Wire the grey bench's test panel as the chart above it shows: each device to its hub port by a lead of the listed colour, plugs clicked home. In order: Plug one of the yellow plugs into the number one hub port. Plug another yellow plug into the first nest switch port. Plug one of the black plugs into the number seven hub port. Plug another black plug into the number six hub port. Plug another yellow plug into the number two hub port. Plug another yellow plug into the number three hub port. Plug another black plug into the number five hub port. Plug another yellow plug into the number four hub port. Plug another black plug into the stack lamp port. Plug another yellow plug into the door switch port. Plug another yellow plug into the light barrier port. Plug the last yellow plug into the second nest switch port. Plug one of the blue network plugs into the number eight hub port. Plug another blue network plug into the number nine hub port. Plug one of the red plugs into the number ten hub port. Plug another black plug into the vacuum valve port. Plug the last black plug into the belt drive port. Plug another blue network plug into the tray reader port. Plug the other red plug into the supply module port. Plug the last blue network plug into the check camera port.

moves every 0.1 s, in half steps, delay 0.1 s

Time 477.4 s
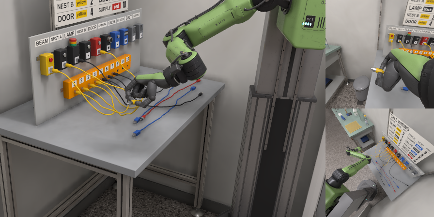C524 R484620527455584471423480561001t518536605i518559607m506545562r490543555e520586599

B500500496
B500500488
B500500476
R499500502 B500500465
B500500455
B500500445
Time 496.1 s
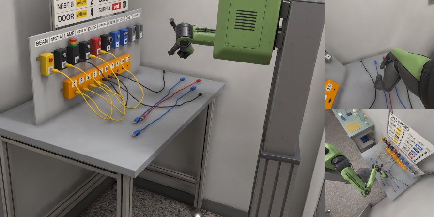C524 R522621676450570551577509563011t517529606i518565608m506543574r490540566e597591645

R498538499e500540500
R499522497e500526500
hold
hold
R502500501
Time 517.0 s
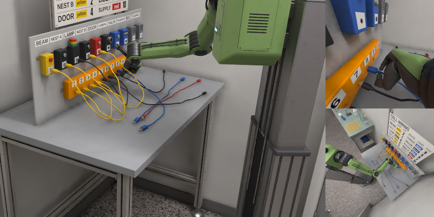C524 R464651693456586527542493591002t517534607i518559608m506543574r490540566e545594640

Rt500502500i500494500
Rt500502500i500494500
Rt500503500
Rt500503500i500500499
Rt501503498i501495497
Rt502511493i503487492m500500497r500500497
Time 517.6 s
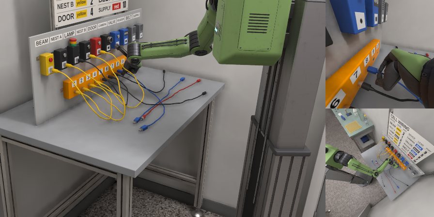C524 R464651693456586527542493591000t517537607i519554609m506543574r490540566e545595640

Rt502517489i504481487
R497498501t502518488i504481486m500500497r500500497
R494498504t503518488m500500497r500500497
R489496507t503517490i504483488m500500497r500500497
R482496508499498502500t503518488i504482486m500500497r500500497
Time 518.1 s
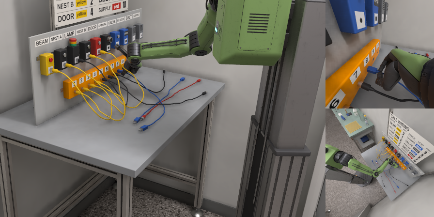C524 R464651693456586527542493591000t517537606i519552608m506543569r490540561e544595640

R478496509m500500497r500500497
R480496508498498499500m500500497
R485496505m500500497r500501498
R492496499500500500500
R494496498t503516490i504484488
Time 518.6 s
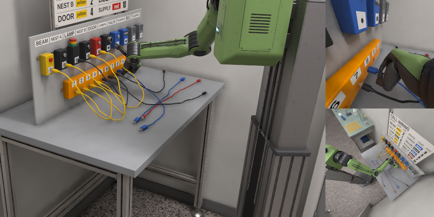C524 R464651693457586526542493591000t517537606i519552608m506543565r490541558e544595640

Rt502507496i501495495m500500502r500500503
R494496498t501496500i499507499m500500505r500499506
Rt501492501i499512500r500498506
R497498501500500500500t501490502i499512500m500498504r500500506
Rt500494501m500499504
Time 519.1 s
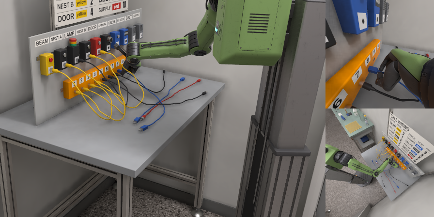C524 R463650693456586526541493591007t518531606i518563607m506543570r490539564e544595640

R502500501t500498500i500502500m500501504r500501502
Rm500502503
Rt500501500
R500500500
hold
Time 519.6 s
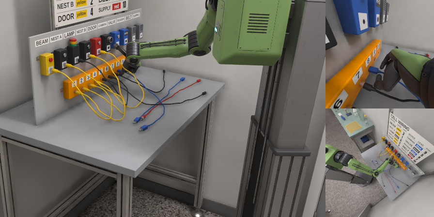C524 R463650693456586526542493591010t518530606i518565607m506544574r490540566e544595640

hold
hold
R506492496503500499500
R511484493505500498500
R519476488508500496500
R526468486508500496500
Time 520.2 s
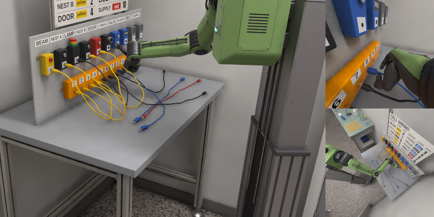C524 R466648692458586529542490590010t518530606i518565607m506544574r490540566e547593642

R535448487514504497500
R539430493518508496500t500498500i500501500
R540414508522520499500
R538408525522532504500
R533414538519542507500i499500500
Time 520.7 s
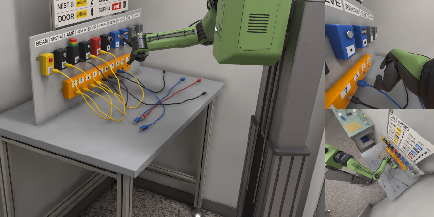C524 R476629693464580547553476581012t518528606i518566607m506544574r490540566e552583649

R528426546514546507500
R525440548510546508500
R523450542505542508500
R519460535504534508500
R517468528502528505500
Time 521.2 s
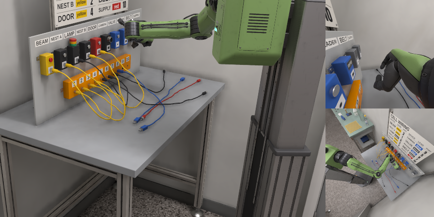C524 R482614705481574565581475553012t518528606i517566607m506544574r490540566e544580650

R514478520500520504500
R510484512501514503500
R504492506
hold
hold
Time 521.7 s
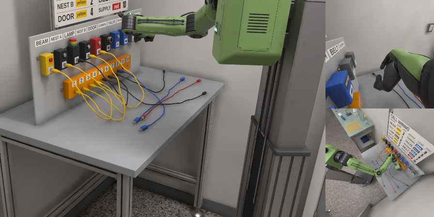C524 R484611708485573567586476546012t518528606i517566607m506544574r490540566e541579650

hold
B500500495
B500500481
R502500501500502500500 B500500463
B500500449
R505500504 B500500447
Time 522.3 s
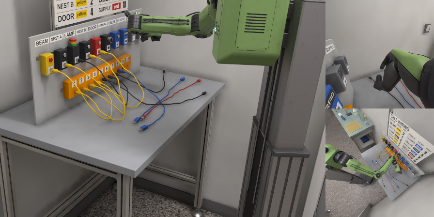C524 R504611717493573568590476535012t518528606i517566607m506544574r490540566e551579652

R502500501 B500500456
B500500475
hold
R495498496
hold
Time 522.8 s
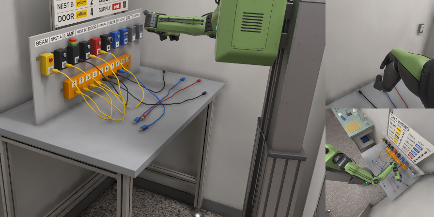C524 R515611721497573568592476530012t518528606i517566607m506544574r490540566e561579654

hold
hold
hold
R498506499e500506500
R498516499e500516500
